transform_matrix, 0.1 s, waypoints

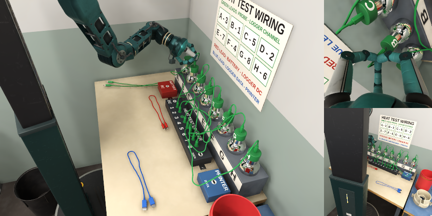R 594 39 231, 69 -31 -65, 8 93 -35, 0, tips 0 -10 138, 5 3 135, -9 5 138. Base. Camera -55 -745 797, 39 65 -65, 86 -51 1
matrix: -0.717 0.084 0.692 0.594 -0.189 0.932 -0.310 0.039 -0.670 -0.353 -0.652 0.231; gripper: 0.000; thumb: 0.000 -0.010 0.138; index: 0.005 0.003 0.135; middle: -0.009 0.005 0.138
base: 0.000 0.000 0.000

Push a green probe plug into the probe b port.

matrix: -0.721 0.080 0.688 0.595 -0.189 0.933 -0.307 0.040 -0.666 -0.351 -0.658 0.228; gripper: 0.016; thumb: 0.000 0.012 0.118; index: -0.017 -0.010 0.111; middle: 0.016 -0.010 0.109
